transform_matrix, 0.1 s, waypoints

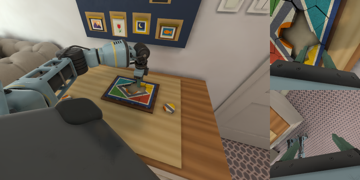R 376 -446 333, 0 0 -100, 0 -100 0, 110. L 584 370 36, 1 0 -100, 91 41 1, 48. Base. Head 43 46. Camera 196 55 478, 51 48 -71, 68 -73 0
right matrix: 1.000 0.000 0.001 0.376 0.000 -1.000 0.000 -0.446 0.001 0.000 -1.000 0.333; gripper: 0.110
left matrix: -0.411 0.912 0.009 0.584 0.912 0.411 -0.001 0.370 -0.004 0.008 -1.000 0.036; gripper: 0.048
base: 0.000 0.000 0.000
head: 0.749 0.796

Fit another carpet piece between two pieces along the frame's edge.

left matrix: -0.410 0.912 0.017 0.583 0.912 0.410 -0.001 0.370 -0.008 0.015 -1.000 0.038; gripper: 0.046
head: 0.745 0.796
